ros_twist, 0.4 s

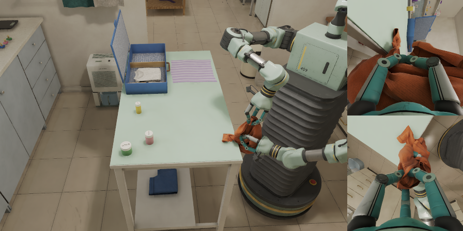R 501 -39 1005, 27 -11 -96, -75 60 -28, 3, tips 0 -8 147, 11 5 147, -6 5 148. L 501 -63 881, 17 -98 -10, 51 0 86, 0, tips 0 9 142, 5 1 144, -4 0 144. Base. Camera 1367 438 1855, -49 -57 -66, -76 65 -1

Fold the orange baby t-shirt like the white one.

right_twist: {linear: {x: 0.001, y: 0.001, z: 0.000}, angular: {x: -0.02, y: -0.02, z: -0.01}}
right_gripper: {position: 0.044}
right_thumb: {thumb_x: 0.000, thumb_y: 0.000, thumb_z: 0.000}
right_index: {index_x: 0.000, index_y: 0.000, index_z: 0.000}
right_middle: {middle_x: 0.000, middle_y: 0.000, middle_z: 0.000}
left_twist: {linear: {x: 0.000, y: 0.000, z: 0.000}, angular: {x: 0.00, y: 0.00, z: 0.00}}
left_gripper: {position: 0.033}
left_thumb: {thumb_x: 0.000, thumb_y: 0.000, thumb_z: 0.000}
left_index: {index_x: 0.000, index_y: 0.000, index_z: 0.000}
left_middle: {middle_x: 0.000, middle_y: 0.000, middle_z: 0.000}
cmd_vel: {linear: {x: 0.000, y: 0.000}, angular: {z: 0.000}}
